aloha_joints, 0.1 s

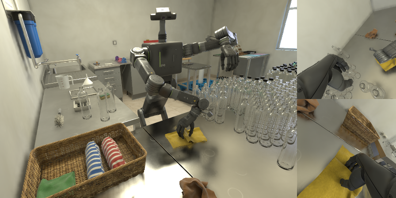R joints 66 6 -100 64 59 -103 159, 461 -103 16, 0 0 -100, -9 -100 0, 35, tips 15 21 125, 21 71 126, 4 72 125, -13 72 122, -27 74 109. L joints 111 56 -90 119 81 -75 50, 441 183 393, 0 0 -100, -96 27 0, 31, tips 15 -24 125, 21 -70 126, 4 -70 126, -13 -71 121, -28 -73 109. Torso joints 363. Base. Camera 1111 -641 604, -84 38 -38, 43 90 -4
[1.932, 0.979, -1.567, 2.075, 1.409, -1.304, 0.871, 0.33, 0.015, -0.024, 0.125, 0.021, -0.070, 0.126, 0.004, -0.070, 0.126, -0.013, -0.071, 0.121, -0.028, -0.073, 0.109, 1.151, 0.107, -1.746, 1.112, 1.028, -1.804, 2.775, 0.37, 0.015, 0.021, 0.125, 0.021, 0.071, 0.126, 0.004, 0.072, 0.125, -0.013, 0.072, 0.122, -0.027, 0.074, 0.109, 0.363, 0.000, 0.000, 0.000]

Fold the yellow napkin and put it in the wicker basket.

[1.932, 0.979, -1.567, 2.075, 1.409, -1.304, 0.871, 0.33, 0.015, -0.023, 0.125, 0.021, -0.070, 0.126, 0.004, -0.070, 0.126, -0.013, -0.071, 0.121, -0.028, -0.073, 0.109, 1.149, 0.105, -1.748, 1.107, 1.027, -1.804, 2.774, 0.24, 0.016, 0.032, 0.123, 0.021, 0.067, 0.125, 0.004, 0.070, 0.124, -0.013, 0.067, 0.122, -0.027, 0.069, 0.109, 0.363, 0.000, 0.000, 0.000]
